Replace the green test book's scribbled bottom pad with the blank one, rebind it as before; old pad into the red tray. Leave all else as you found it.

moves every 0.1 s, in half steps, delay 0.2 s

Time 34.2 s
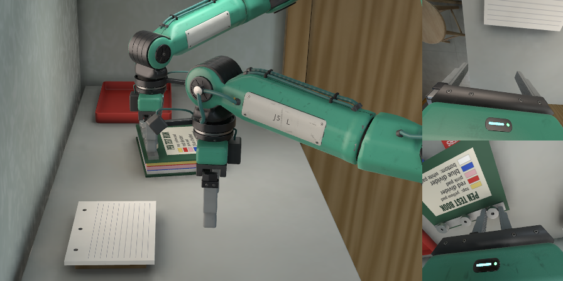C522 R473651601501600500512500401027e541572661 L504636507500600500505500600110e586592465

hold
hold
R502496502498550500510
R502496502498600502508
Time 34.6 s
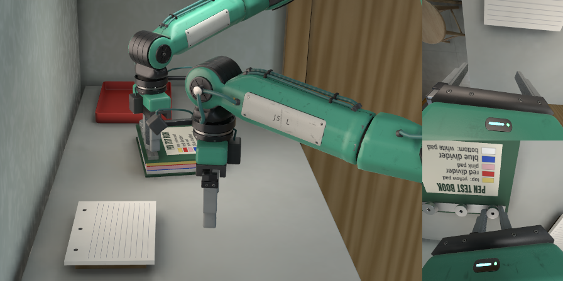C522 R473651601501600501541500409027e540571661 L504636507500600500505500600110e586592465

R502498502500618500500
R502498502500618500500e502510486
R504500500500618500500
R504500502500618500500
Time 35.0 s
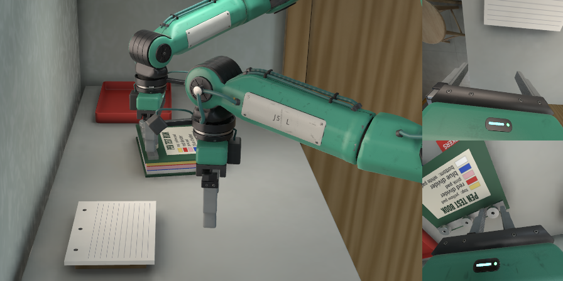C522 R473651602500600500483500402035e542574661 L504636507500600500505500600110e586592465

R504498502500618500500
R502496502500620500500e504510488
R504498502500618500500
R502498502500618500500
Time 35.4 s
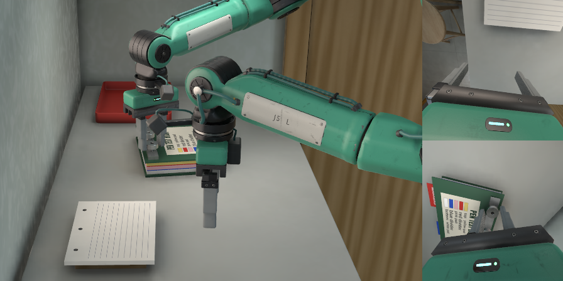C522 R473651601500600500412500452035e544577660 L504636507500600500505500600110e586592465

R502500500500618500500
R504500502500620500500
R504498502500618500500e506510486
R504498502500618500500
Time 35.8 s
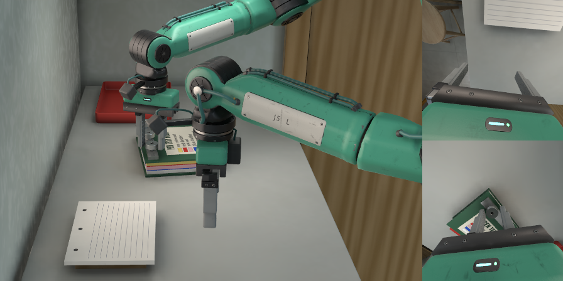C522 R473651601500600500404500528035e546580659 L504636507500600500505500600110e586592465

R502498502500618500500
R502498502500618500500
R504498502500618500500
R504498502500620500500
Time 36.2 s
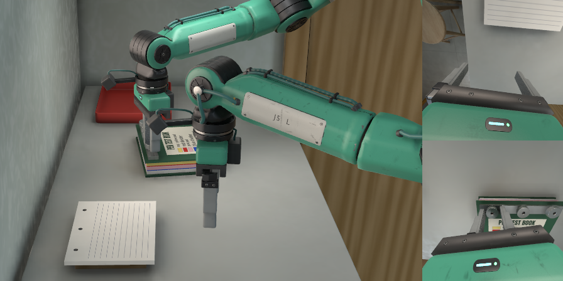C522 R473651602500600500463500593035e548584656 L504636507500600500505500600110e586592465

R502498502500618500500e507508480
R502498500500618502500
R502498502500618502500
R504500502500618500500
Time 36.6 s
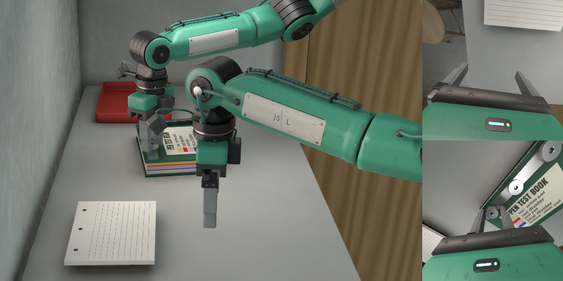C522 R473651601500600500559500581035e551587653 L504636507500600500505500600110e586592465

R504498502500618500500
R504498502500604500490e507504480
R502498502500518500500
R500496502500430502500
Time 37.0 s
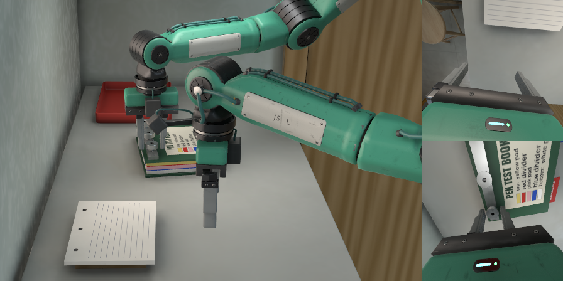C522 R473651602500600500600500504035e554591648 L504636507500600500505500600110e586592465

R502496502500388502496
R502496502500380500500
R502496502500380500500e479478517
R502496502500380500500
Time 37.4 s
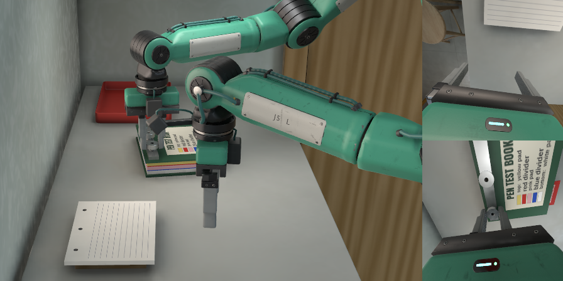C522 R473651602500600500595500532027e553590650 L504636507500600500505500600110e586592465

R502496502500382500500
R504496502500382500500
R504496502500382500500
R504496502500382500500e484476512
